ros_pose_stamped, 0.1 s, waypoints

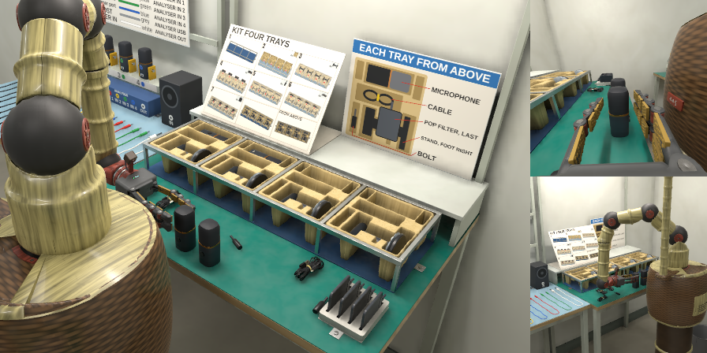R 347 58 85, -3 -100 -9, -100 3 0, 62. Base. Camera -349 -710 825, 69 50 -52, 61 -79 4
pose: {position: {x: 0.3468, y: 0.0583, z: 0.0854}, orientation: {x: 0.514, y: -0.529, z: 0.470, w: 0.484}}
gripper: {position: 0.0622}
base: {forward: 0.0000, left: 0.0000, turn_left: 0.000}

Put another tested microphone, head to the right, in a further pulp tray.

pose: {position: {x: 0.3468, y: 0.0581, z: 0.0709}, orientation: {x: 0.520, y: -0.533, z: 0.465, w: 0.478}}
gripper: {position: 0.0222}
base: {forward: 0.0002, left: -0.0001, turn_left: 0.000}
